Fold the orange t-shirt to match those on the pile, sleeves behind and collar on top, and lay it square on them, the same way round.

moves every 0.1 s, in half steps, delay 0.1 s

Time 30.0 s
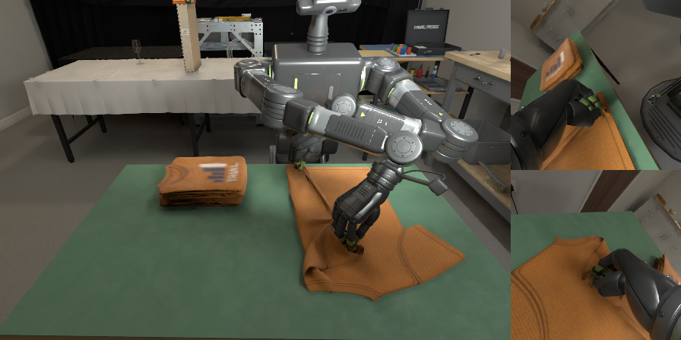C531 R554618379500600500410500456000t516550619i522560627m504556625r487554622l472555609e516561441 L536618466500600500600500497000t518455622i521441626m504446623r488445621l472444609e632589444

R505498505t500481503i499505499m500508500r500508500l499509500 L506498501t498514501i500493500m500492501r500493500l500492500
R505496505t500495501i500501500m500501500r500502500l500503500 L506498501t500504500i500498500m500498500r500496500l500495500
R505496505t500495500i500507500m500506500r500507500l501507500 L506498501t500506500i500494500m500494500r500492500l500492500
R507496505t500501499i501503500m500502500r500502500l501503500 L507496503t500501500i500498500m500498500r500497500l500497500
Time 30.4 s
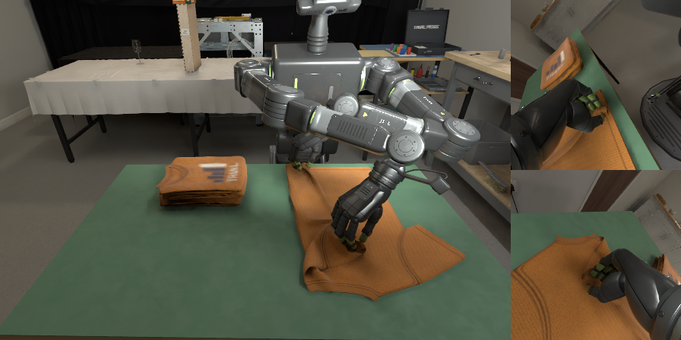C531 R555618379500600500410500456019t515528625i520562625m504563625r488563622l471564609e517561441 L537618466500600500600500497018t515471624i521438625m504437625r488438621l473436609e634589444

R507496505t500496499i500506500m500506500r500506500l501506500 L507496503t500504500i500494500m500495500r500494500l500494500
R507496505t500499500i500502500m500501500r500501500l500501500 L509496502t500502500i500498500m500498500r500498500l500498500
R507494505t500495500i500505500m500505500r500505500l500505500 L509494502t500505500i500495500m500495500r500495500l500495500
R509492506t500498500i500503500m500502500r500503500l500503500 L509494502t500502500i500498500m500498500r500498500l500498500
